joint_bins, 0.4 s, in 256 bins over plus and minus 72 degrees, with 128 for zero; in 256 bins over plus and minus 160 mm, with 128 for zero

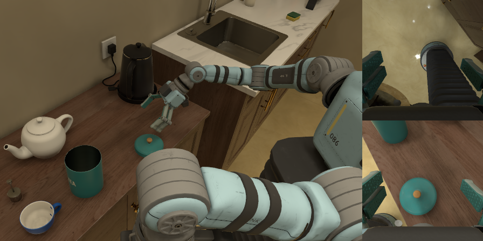R joints 6 53 91 67 -53 -15, 482 -421 985, 68 20 -71, 23 -97 -5, 120. L joints 102 0 12 0 -114 0, 551 212 1239, 0 0 -100, 0 -100 0, 120. Torso joints 442. Camera 600 368 1704, -22 -71 -67, -98 18 12

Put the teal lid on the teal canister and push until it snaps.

130 126 129 127 124 128 255 128 128 129 128 127 128 255 128
